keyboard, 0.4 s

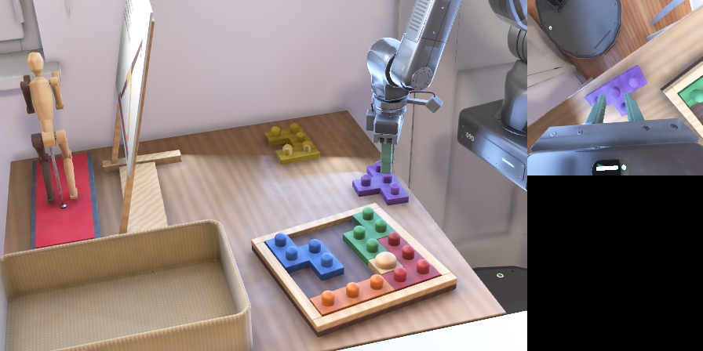R 218 804 1378, 0 100 0, -27 0 -96, 34. Camera 863, -2 51 86, 100 5 0

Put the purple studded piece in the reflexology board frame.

> d1 f24
